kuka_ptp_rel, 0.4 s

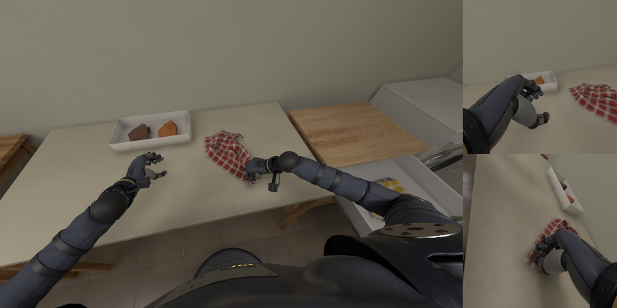R joints 18 53 -45 114 52 -48 -8, 441 -176 850, 5 0 -100, 62 78 3, 0, tips 17 44 122, 25 57 125, 3 58 126, -13 52 122, -28 54 110. L joints 3 50 -29 131 0 -47 83, 496 176 981, 44 -46 -77, -90 -23 -37, 39, tips 15 -20 124, 21 -74 125, 4 -74 125, -12 -75 122, -28 -76 110. Torso joints 766. Base. Head -12 52. Camera 126 -15 1470, 60 -13 -79, -21 -98 0

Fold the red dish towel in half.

R: PTP_REL {A1 0.38, A2 -0.26, A3 -0.28, A4 -0.50, A5 0.58, A6 0.07, A7 -0.89}
L: PTP_REL {A1 0.38, A2 -0.08, A3 -0.13, A4 -0.56, A5 0.36, A6 0.26, A7 -0.15}
L: GRIP(39.0)
SET_base({forward 0.4, left 0.0, turn_left 0.05})
